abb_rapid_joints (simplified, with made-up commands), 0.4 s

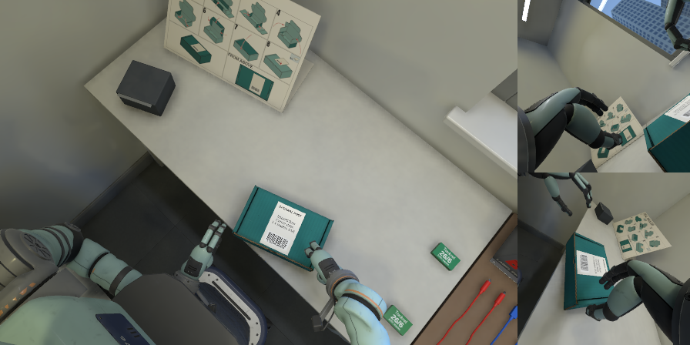R joints 35 49 -44 117 82 -72 12, 397 -109 137, 1 0 -100, 40 92 1, 41, tips 13 12 104, 18 66 105, 3 66 105. L joints 4 24 -76 115 50 116 -127, 297 102 136, 84 21 -50, -47 -19 -86, 45, tips 13 -10 105, 18 -68 106, 4 -68 105. Torso joints 311. Base. Camera 262 -49 1058, 21 19 -96, 69 -73 1
T_ROB_R: MoveAbsJ [35.1,48.9,-43.6,116.9,81.9,-72.1,12.2], v10, fine, tool0;
T_ROB_R: g_MoveTo 41.3;
T_ROB_R: Set_thumb [12.8,12.4,104.4];
T_ROB_R: Set_index [18.0,66.2,105.0];
T_ROB_R: Set_middle [3.4,66.4,105.5];
T_ROB_L: MoveAbsJ [3.6,24.4,-75.8,115.0,50.1,116.1,-126.7], v10, fine, tool0;
T_ROB_L: g_MoveTo 45.1;
T_ROB_L: Set_thumb [12.8,-10.4,104.7];
T_ROB_L: Set_index [17.8,-68.1,105.5];
T_ROB_L: Set_middle [3.8,-68.2,105.1];
Set_torso [311.1];
Set_base [0.0,0.0,0.0];

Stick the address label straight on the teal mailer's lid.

T_ROB_R: MoveAbsJ [33.2,56.1,-39.4,117.7,88.0,-70.7,9.0], v150, fine, tool0;
T_ROB_R: g_MoveTo 41.8;
T_ROB_R: Set_thumb [13.0,11.8,104.4];
T_ROB_R: Set_index [18.0,66.4,105.0];
T_ROB_R: Set_middle [3.5,66.3,105.4];
T_ROB_L: MoveAbsJ [3.7,24.4,-75.8,114.8,50.2,116.2,-126.6], v10, fine, tool0;
T_ROB_L: g_MoveTo 45.0;
T_ROB_L: Set_thumb [12.8,-10.3,104.7];
T_ROB_L: Set_index [17.7,-68.3,105.5];
T_ROB_L: Set_middle [3.9,-68.3,105.1];
Set_base [0.1,0.0,0.0];
